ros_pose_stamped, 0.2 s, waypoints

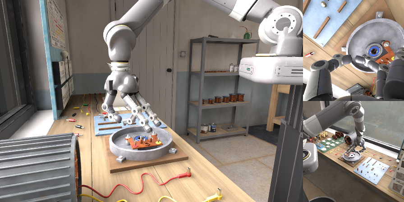R 579 219 71, 0 0 -100, -96 27 0, 6, tips 0 -16 158, 30 122 159, 0 14 160, -30 122 159. Base. Camera 339 792 286, 23 -95 -22, -97 -23 0
pose: {position: {x: 0.5793, y: 0.2191, z: 0.0714}, orientation: {x: -0.604, y: 0.797, z: -0.001, w: 0.002}}
gripper: {position: 0.0065}
thumb: {thumb_x: 0.0000, thumb_y: -0.0159, thumb_z: 0.1576}
index: {index_x: 0.0303, index_y: 0.1223, index_z: 0.1592}
middle: {middle_x: 0.0000, middle_y: 0.0139, middle_z: 0.1601}
ring: {ring_x: -0.0303, ring_y: 0.1219, ring_z: 0.1589}
base: {forward: 0.0000, left: 0.0000, turn_left: 0.000}

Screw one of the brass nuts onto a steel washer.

pose: {position: {x: 0.6053, y: 0.1902, z: 0.0652}, orientation: {x: -0.439, y: 0.899, z: -0.002, w: 0.002}}
gripper: {position: 0.0097}
thumb: {thumb_x: 0.0000, thumb_y: -0.0170, thumb_z: 0.1576}
index: {index_x: 0.0303, index_y: 0.1247, index_z: 0.1573}
middle: {middle_x: 0.0000, middle_y: 0.0151, middle_z: 0.1602}
ring: {ring_x: -0.0303, ring_y: 0.1248, ring_z: 0.1565}
base: {forward: 0.0001, left: 0.0000, turn_left: 0.000}
